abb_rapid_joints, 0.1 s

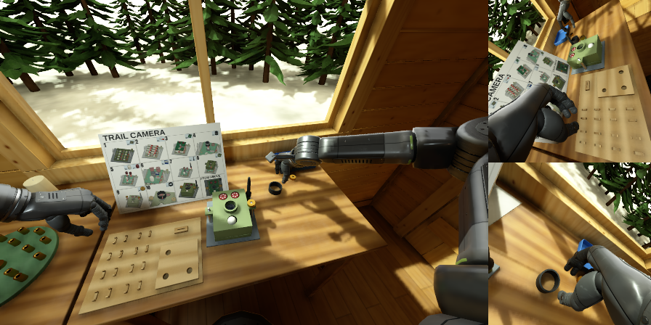R joints 111 53 -126 107 57 -51 74, 525 -273 90, -1 0 -100, 100 -8 -1, 38, tips 15 20 125, 24 74 126, 6 72 125, -10 40 66, -21 39 59. L joints 96 83 -89 119 109 -60 -28, 379 288 172, 0 1 -100, -51 86 1, 13, tips 15 -33 125, 24 -61 126, 7 -61 126, -10 -41 66, -22 -39 59. Torso joints 291. Base. Camera 96 -19 563, 74 -17 -65, -22 -98 1
T_ROB_R: MoveAbsJ [111.5,53.4,-125.7,107.0,57.3,-50.9,73.6], vmax, fine, tool0;
T_ROB_R: g_MoveTo 37.8;
T_ROB_R: Set_thumb [14.9,20.3,124.6];
T_ROB_R: Set_index [23.8,73.6,125.9];
T_ROB_R: Set_middle [5.8,72.5,125.4];
T_ROB_R: Set_ring [-9.9,40.0,65.6];
T_ROB_R: Set_little [-21.2,39.3,59.3];
T_ROB_L: MoveAbsJ [96.0,83.0,-89.1,118.7,108.5,-60.4,-27.5], vmax, fine, tool0;
T_ROB_L: g_MoveTo 12.9;
T_ROB_L: Set_thumb [15.0,-32.9,124.7];
T_ROB_L: Set_index [24.2,-60.8,125.7];
T_ROB_L: Set_middle [6.6,-60.7,125.7];
T_ROB_L: Set_ring [-10.0,-40.5,66.1];
T_ROB_L: Set_little [-21.7,-39.4,59.2];
Set_torso [291.2];
Set_base [0.0,0.0,0.0];

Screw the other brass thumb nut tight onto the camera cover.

T_ROB_R: MoveAbsJ [111.5,56.4,-127.6,99.7,69.7,-37.5,46.4], vmax, fine, tool0;
T_ROB_R: Set_thumb [15.0,19.8,124.6];
T_ROB_R: Set_ring [-9.9,40.5,65.8];
T_ROB_R: Set_little [-20.8,39.0,59.0];
T_ROB_L: MoveAbsJ [96.1,83.0,-89.0,118.7,108.6,-60.5,-27.5], vmax, fine, tool0;
T_ROB_L: g_MoveTo 12.2;
T_ROB_L: Set_thumb [15.1,-33.0,124.7];
T_ROB_L: Set_ring [-10.1,-40.6,65.6];
T_ROB_L: Set_little [-21.5,-39.4,59.2];
